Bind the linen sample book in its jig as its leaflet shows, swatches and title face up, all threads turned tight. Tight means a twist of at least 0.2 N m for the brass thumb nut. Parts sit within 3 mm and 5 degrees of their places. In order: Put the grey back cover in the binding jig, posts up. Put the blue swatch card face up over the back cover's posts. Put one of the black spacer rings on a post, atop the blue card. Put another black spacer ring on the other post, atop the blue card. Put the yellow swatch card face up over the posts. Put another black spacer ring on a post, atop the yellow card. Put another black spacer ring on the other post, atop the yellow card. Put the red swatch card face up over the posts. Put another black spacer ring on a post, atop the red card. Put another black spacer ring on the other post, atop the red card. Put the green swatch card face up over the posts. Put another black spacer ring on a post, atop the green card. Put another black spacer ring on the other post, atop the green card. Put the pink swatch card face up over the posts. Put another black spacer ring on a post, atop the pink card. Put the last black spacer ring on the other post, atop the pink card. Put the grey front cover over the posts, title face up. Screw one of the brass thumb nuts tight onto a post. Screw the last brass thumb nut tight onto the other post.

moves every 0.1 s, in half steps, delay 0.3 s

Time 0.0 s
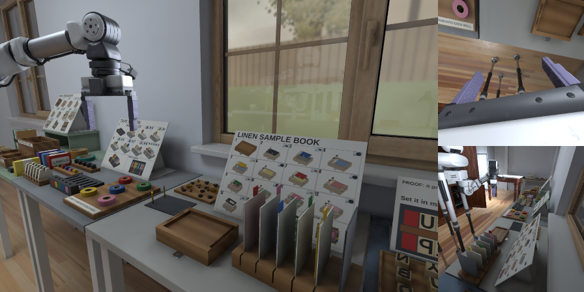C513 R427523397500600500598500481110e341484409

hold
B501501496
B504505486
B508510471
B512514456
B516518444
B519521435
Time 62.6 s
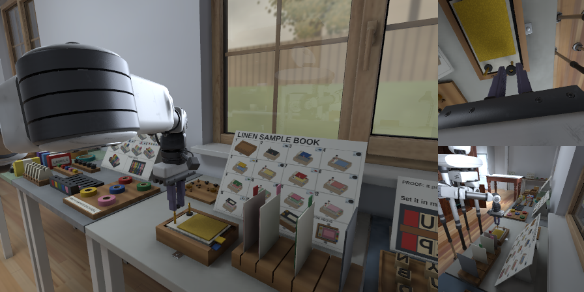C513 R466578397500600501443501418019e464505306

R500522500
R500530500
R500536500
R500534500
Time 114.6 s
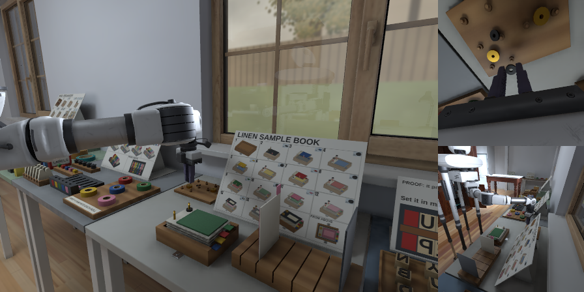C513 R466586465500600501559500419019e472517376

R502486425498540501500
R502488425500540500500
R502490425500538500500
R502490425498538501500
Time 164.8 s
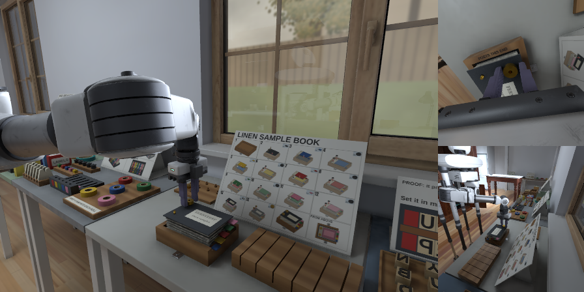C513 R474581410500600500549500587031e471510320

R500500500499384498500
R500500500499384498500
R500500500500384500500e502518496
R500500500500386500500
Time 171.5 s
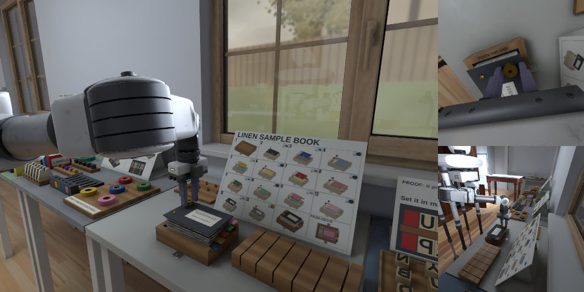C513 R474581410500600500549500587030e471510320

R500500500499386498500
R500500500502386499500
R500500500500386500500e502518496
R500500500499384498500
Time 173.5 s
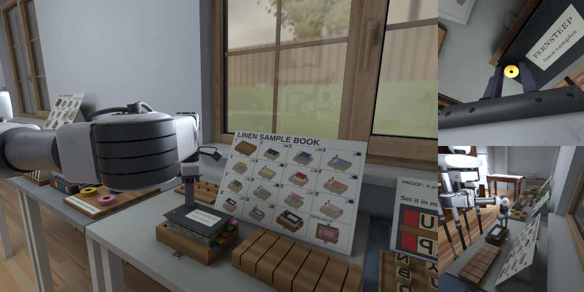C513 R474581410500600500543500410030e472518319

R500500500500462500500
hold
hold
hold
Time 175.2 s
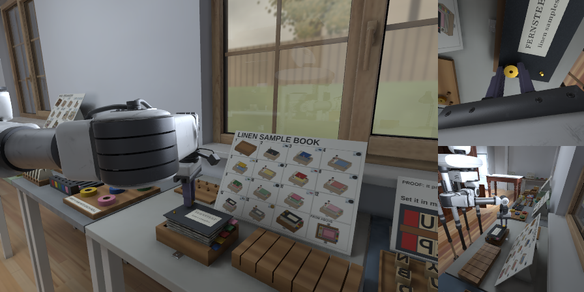C513 R474581410501600500459500409025e472518319

R500500503501616502500
R500500503501616502500
R500500503501614502500
R501500502501614502500e499498496
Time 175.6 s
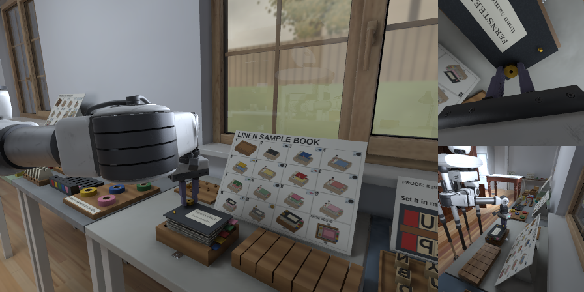C513 R474581410500600500406500467025e472516319

R501500502501616502500
R501500502501616502500
R501500502500616500500
R501500502500616500500
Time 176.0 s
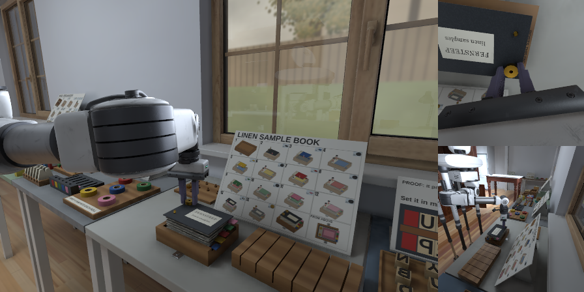C513 R473581410500600500411500546025e472515319

R501500502501616502500e499494498
R501500502501616502500
R503500503500616500500
R503500500500614500500
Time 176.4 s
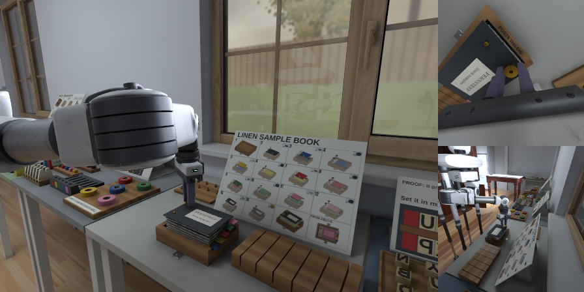C513 R473581410500600500484500599025e472512319

R503500500500614500500e499492498
R503500500500616500500
R503500500501610502510
R503500500501576502506
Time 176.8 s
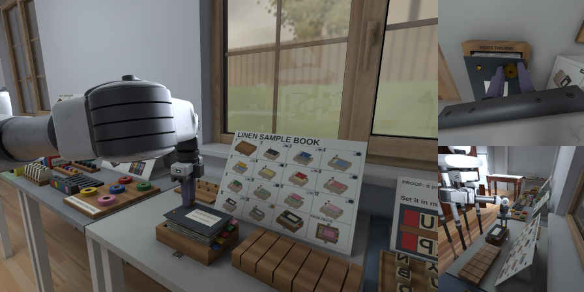C513 R473581410500600500561500579025e471510320

R503500500500538500500
hold
R500500500500504500500
hold
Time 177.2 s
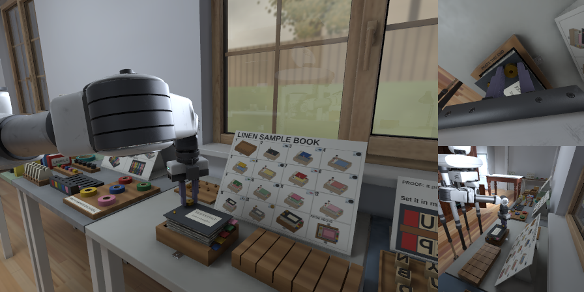C513 R474581410501600501590499544031e471508320

hold
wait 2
R500500500500454500500
R500500500499408498500
R500500500499386498500
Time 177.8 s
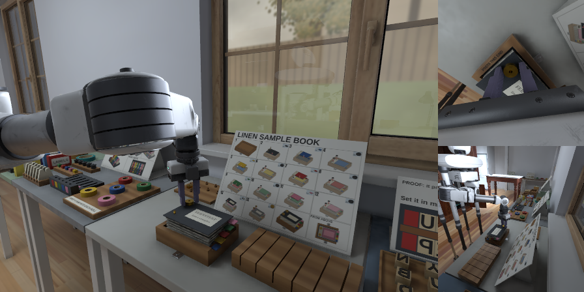C513 R474581410500600501590499543031e471508320

R500500500499384498500
R500500500500384500500
R500500500500384500500e502516496
R500500500500386497500
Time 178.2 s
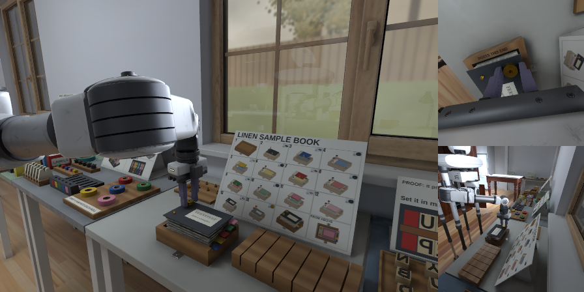C513 R474581410500600500549500587031e471510320

R500500500500386497500
R500500500499384498500
R500500500500384500500
R500500500500386500500
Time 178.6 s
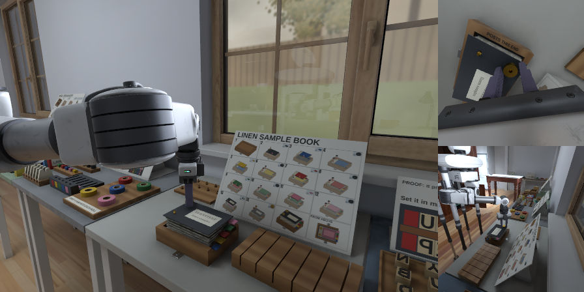C513 R474581410501600500470500595031e472512319

R500500500502386499500
R500500500500384497500e502518499
R500500500499384498500
R500500500499384498500
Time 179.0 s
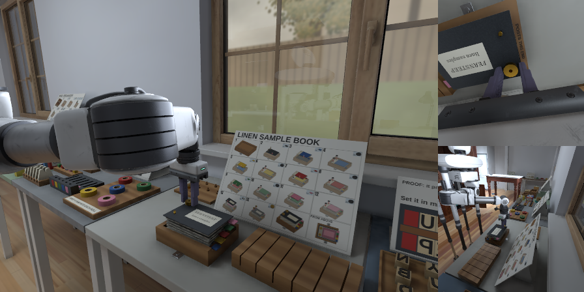C513 R474581410500600501406500534031e472514319

R500500500500386500500
R500500500500386500500
R500500500499386498500
R500500500500384497500
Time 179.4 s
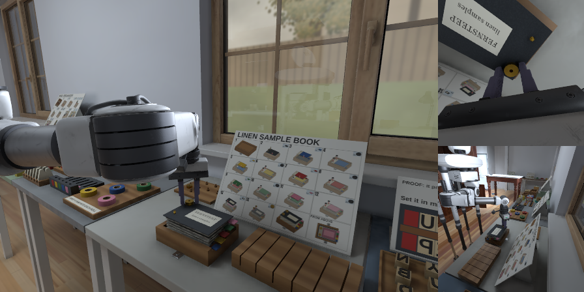C513 R474581410500600500407500463031e472517319

R500500500502384499500
R502500499500384500500
R502500499499386498500
R500500500499386498500
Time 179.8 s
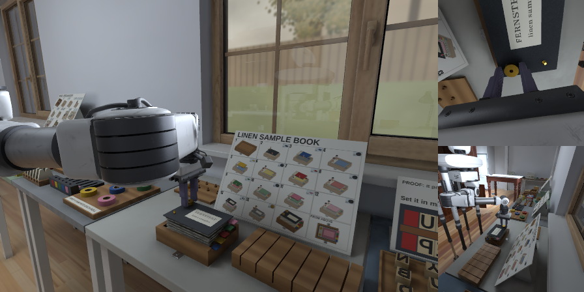C513 R474581410501600501464501407031e472518319

R498500501499384498500e501510502
R500500500499384498500
R500500500500392500482
R500500500500424500500
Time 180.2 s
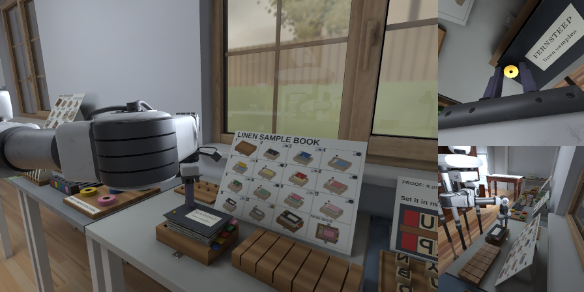C513 R474581410500600500552500415031e472519319

R500500500500462500500
R500500500500486500500
hold
hold
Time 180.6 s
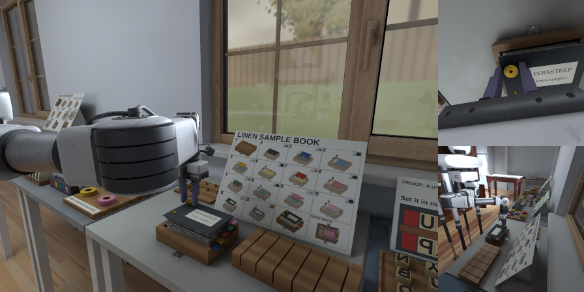C513 R474581410500600500589500454027e472520319

hold
hold
R500500500500546500500
R500500500500592500500
R500500500500614500500
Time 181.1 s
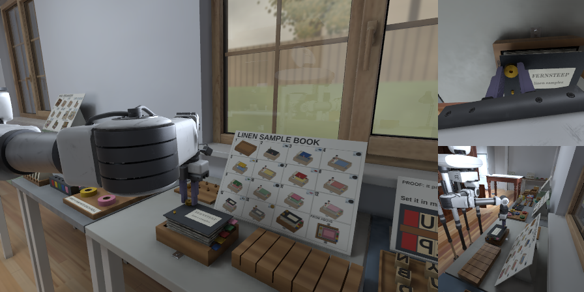C513 R474581410500600500590500457025e472520319

R500500500501616502500e500500503
R500500500501616502500
R500500500501614502500
R500500500501614502500
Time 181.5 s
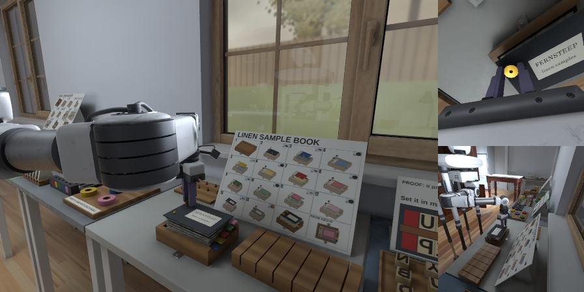C513 R474581410500600500530500404025e472518319

R500500500501616502500
R498500501501616502500e500500500
R500500503501616502500
R500500503501616502500
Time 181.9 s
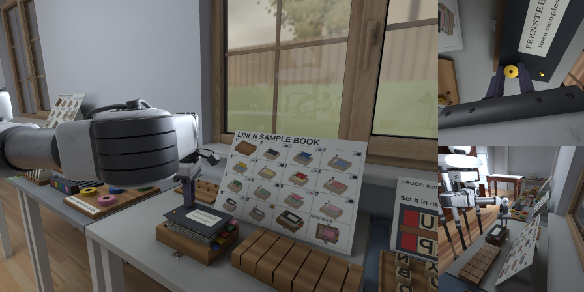C513 R474581410500600500460500408025e472517319

R501500502501614502500
R501500502501614502500
R501502502501616502500
R501502502500616500500
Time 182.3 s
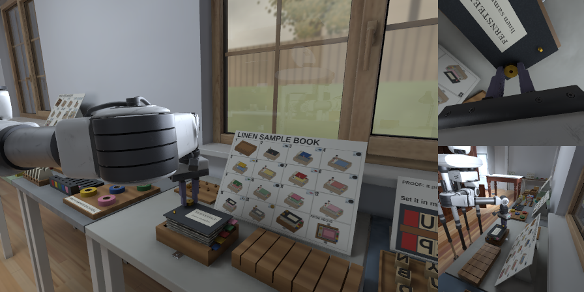C513 R474581410500600500406500467025e472516319

R501502502500616500500e500498500
R501500502500616500500
R501500502501616502500
R503500503501614502500
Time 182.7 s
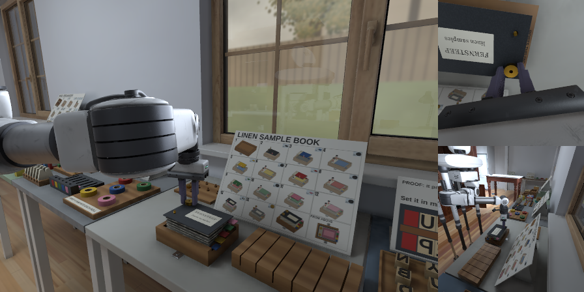C513 R473581410500600500412500547025e472514319

R503500503501614502500
R503500503500616500500
R501500502500616500500e500492503
R503500500500616500500
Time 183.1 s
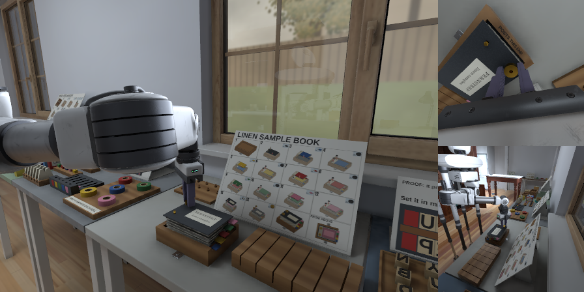C513 R473581410500600500473500596025e472513319

R503500500500616500500
R503500500500616500500
R501500502501608502510
R501500502500574500506
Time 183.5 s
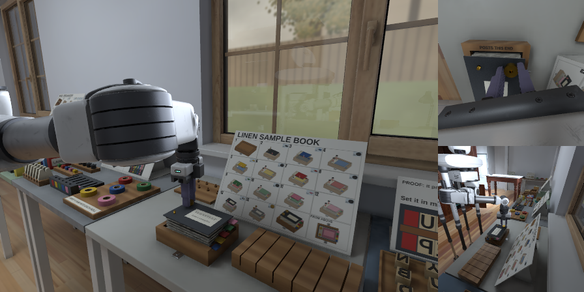C513 R473581410500600500561500579025e471510320

R501500502500538500500
R501500502500514500500
hold
hold
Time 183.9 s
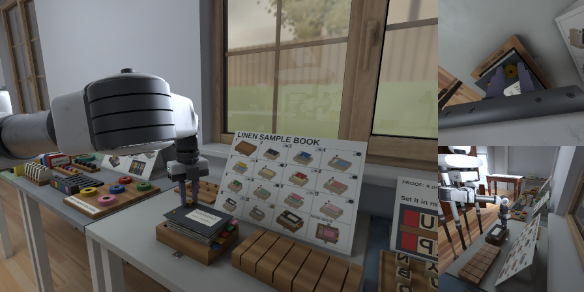C513 R474581410500600500589499545035e471508320

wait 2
R500500500500454500500e502514499
R500500500500408500500
R502500499499386498500
R502500499500386497500
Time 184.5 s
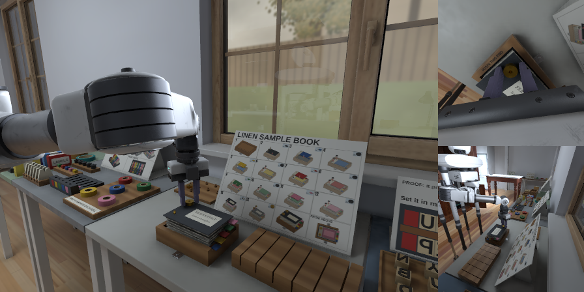C513 R474581410500600500585500553031e471509320

R499500498502384499500
R499502498500384500500
R500500500499386498500
R501500502500386497500
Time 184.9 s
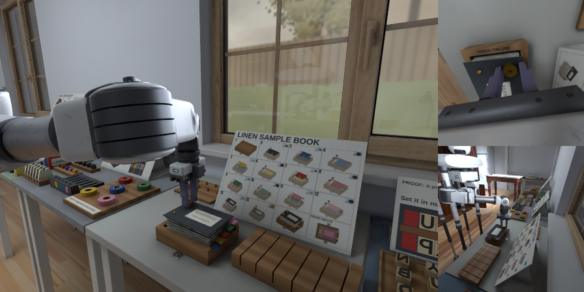C513 R474581410500600501530499595031e471511319

R500500500500384497500
R500500500499384498500e502516496
R500500500499386498500
R500500500500386500500
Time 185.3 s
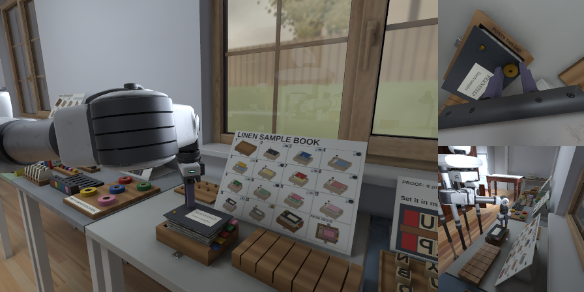C513 R474581410500600501442500582031e472513319

R500500500500384500500
R500500500500384500500
R500500500500384497500
R500500500500386497500
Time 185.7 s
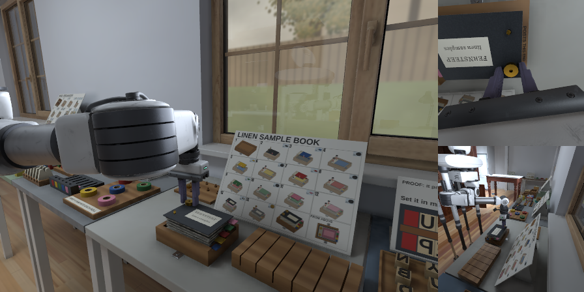C513 R474581410500600500403500524031e472516319

R500500500499386498500
R500500500500384500500
R500500500500384500500
R500500500499386498500
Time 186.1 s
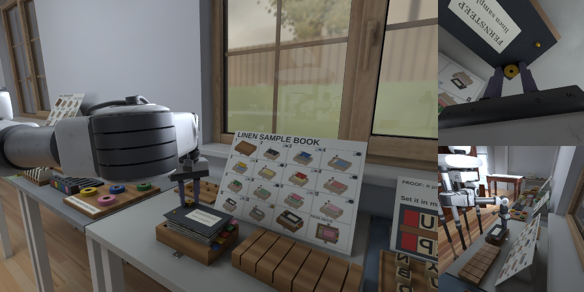C513 R474581410501600500422501437031e472517319

R500500500499386498500
R500500500499384498500e501512502
R500500500500384500500
R500500500500384500500
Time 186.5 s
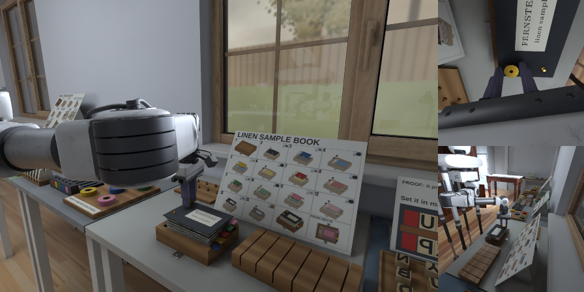C513 R474581410500600500483500401031e472518319

R500500500499386498500
R500500500500392497482
R500500500502424499500
R500500500500462500500
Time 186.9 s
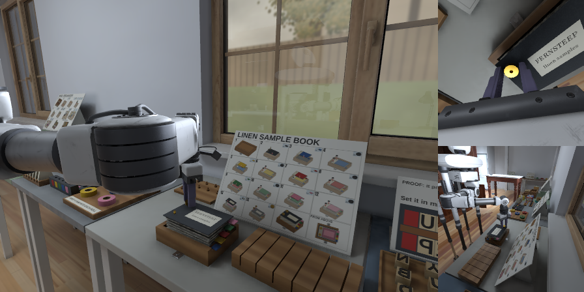C513 R474581410500600500561500421031e472519319

R500500500500488500500
hold
hold
hold
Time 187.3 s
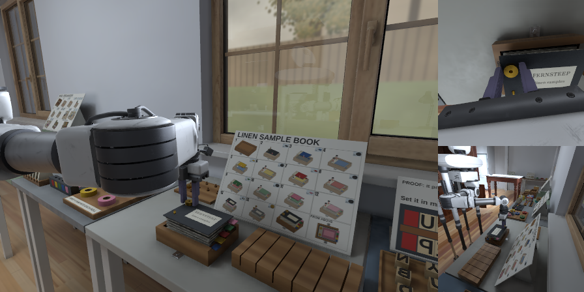C513 R474581410500600501590500456031e472520319

hold
hold
hold
R500500500498542501500
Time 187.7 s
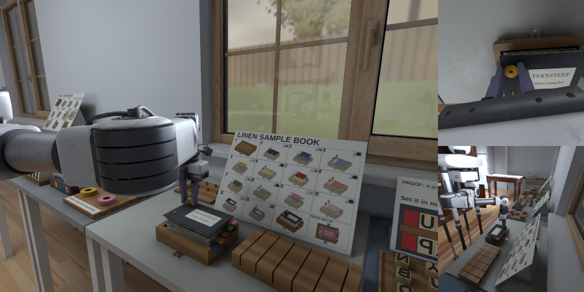C513 R474581410500600501590500456025e472520319

R500500500498586501500
R500500500500608500500
R500500500500608500500e500504497
R500500500501608502500
R500500500501608502500
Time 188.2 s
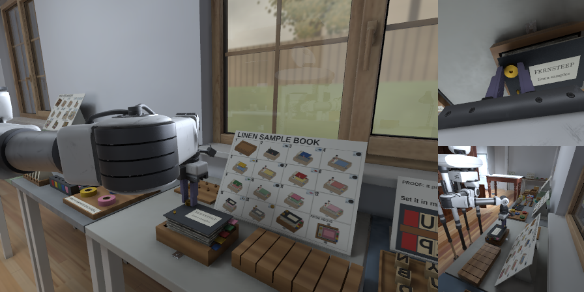C513 R474581410500600500567500426025e472518319

R500500500501608502500
R500500500501610502500
R498500501501610502500
R500500503501610502500
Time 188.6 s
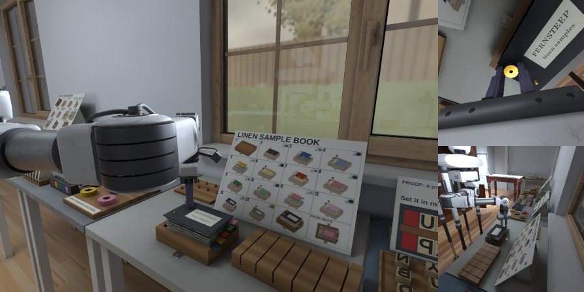C513 R474581410501600500496500400025e472518319

R500500503501608502500
R500500503501608502500
R500500503501608502500
R500500503501610502500e500502500
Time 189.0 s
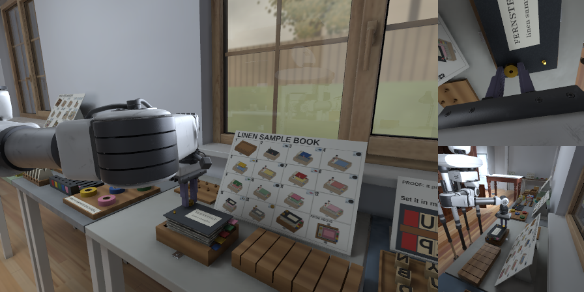C513 R474581410500600500427500432025e472517319

R501500502501610502500
R501500502501608502500
R501500502500608500500
R501500502500610500500
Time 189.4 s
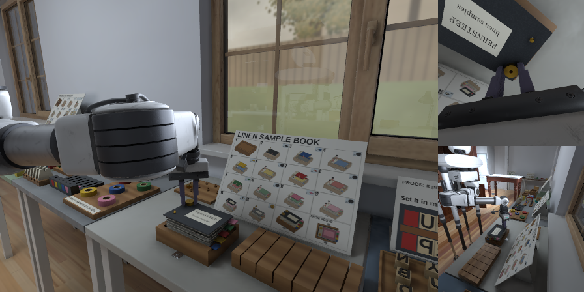C513 R474581410500600500400500502025e472516319

R501500502500610500500
R501500502501608502500
R501500502501608502500e499498496
R503500503500610500500
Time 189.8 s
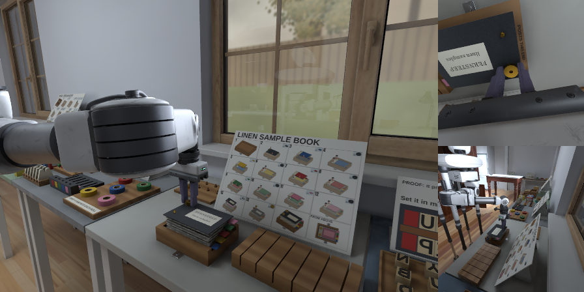C513 R473581410500600500437500578025e472514319

R503500503500610500500
R501500502500604500500
R501500502503568500500
hold
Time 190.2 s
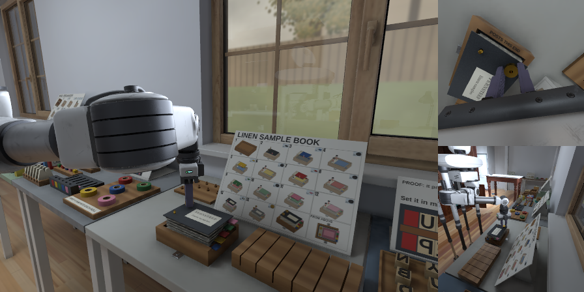C513 R474581410500600500500500600025e472512320

hold
R500500503500502500500
hold
hold
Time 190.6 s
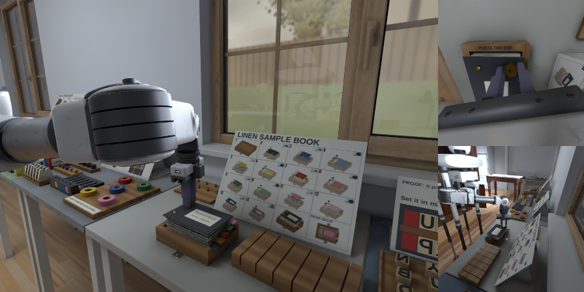C513 R474581410500600500538500593025e471511319

R500500503500500500510
R500500503500500500508
hold
hold
hold
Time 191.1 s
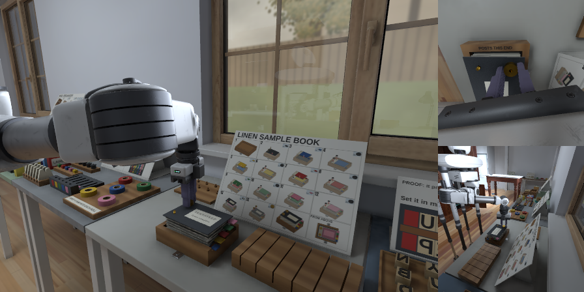C513 R474581410500600500539500592029e472511320

hold
hold
hold
R497480505500494500500
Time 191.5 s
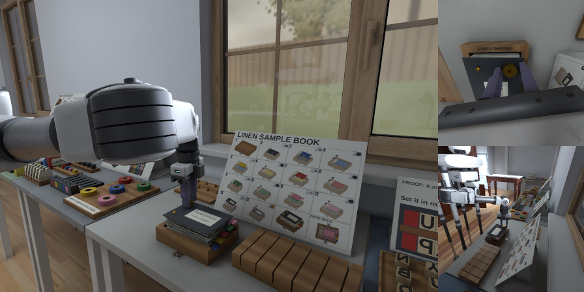C513 R474581410500600500539500592033e472511320

R493462516500486500500
R481472548500462500500
R470498579500440500500
R464514599500428500500
R464518602500426500500
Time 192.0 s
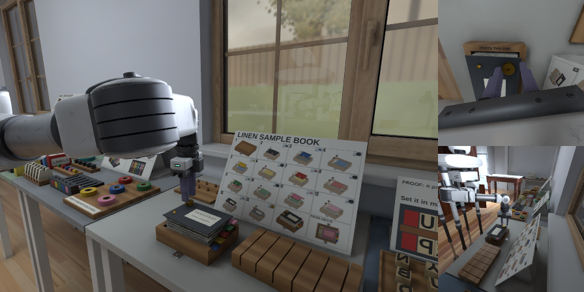C513 R472576414500600500527500596033e472509324

R468520604500428500500e513528605
R476522605502432499500
R489524607502440499500
R497524608502446499500
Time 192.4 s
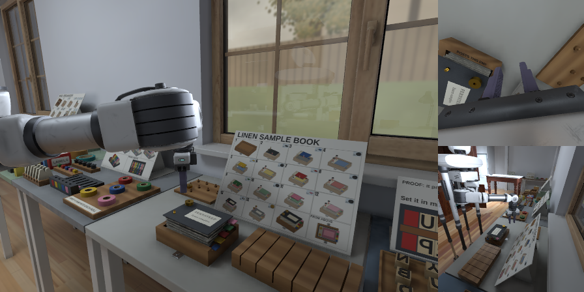C513 R465580435500600500476500597033e477513345

R502524607502448499500
R502524607502448499500
R503524605502450499500
R502524598502454499500
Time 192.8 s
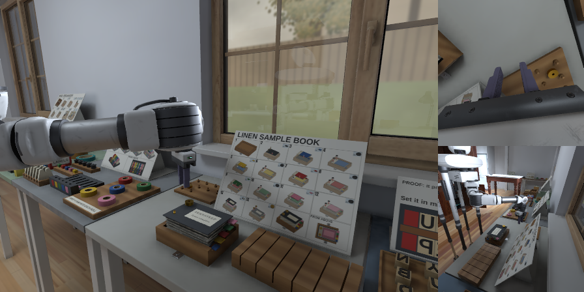C513 R463585457500600500439500579033e475518367

R502520580502464499500
R503514558502474499500
R503506531502486499500
hold
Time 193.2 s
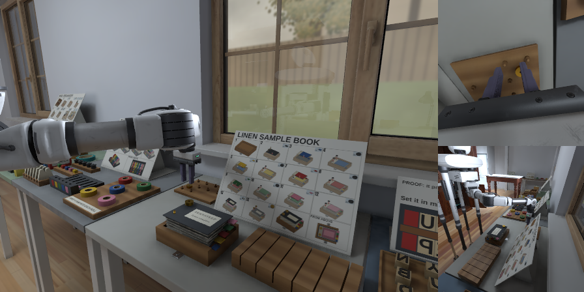C513 R463590478500600499415500553033e469522387

hold
hold
R503514500
R503526500
